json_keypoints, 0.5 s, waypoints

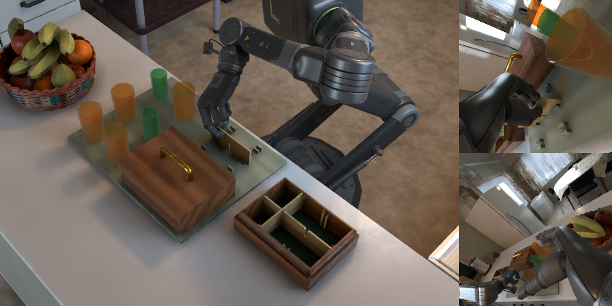R 455 -133 302, -14 97 -19, 99 14 -2, 96, tips 15 -12 123, 21 106 124, 4 106 125, -13 107 122, -28 104 102. L 437 284 56, -4 45 -89, -95 -30 -11, 0, tips 14 -40 124, 23 -53 125, 6 -54 125, -10 -40 63, -21 -40 56. Base. Camera 868 1167 1039, -31 -60 -73, -90 44 2
{"right": {"points": [471.7, -249.3, 324.7, 397.6, -140.7, 302.7, 512.5, -124.8, 300.6], "thumb": [14.9, -12.0, 123.1], "index": [21.1, 105.6, 124.2], "middle": [3.9, 106.3, 125.3], "ring": [-12.6, 106.7, 121.6], "little": [-28.1, 104.4, 102.2]}, "left": {"points": [441.9, 229.8, 163.1, 427.7, 280.5, 54.8, 446.7, 286.5, 57.0], "thumb": [14.4, -40.0, 123.6], "index": [23.2, -53.5, 125.0], "middle": [5.8, -54.2, 124.7], "ring": [-9.8, -40.5, 62.9], "little": [-21.3, -39.6, 56.2]}, "base": [0.0, 0.0, 0.000]}

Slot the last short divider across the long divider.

{"right": {"points": [471.7, -249.3, 324.8, 397.6, -140.7, 302.7, 512.5, -124.8, 300.6]}, "left": {"points": [422.3, 256.6, 223.0, 418.2, 309.3, 114.8, 438.0, 311.4, 116.9], "thumb": [16.9, -59.3, 115.6], "index": [21.0, -43.5, 120.9], "middle": [5.3, -45.2, 120.2], "ring": [-9.7, -41.5, 57.6], "little": [-21.1, -40.7, 53.1]}, "base": [0.6, -0.5, 0.000]}
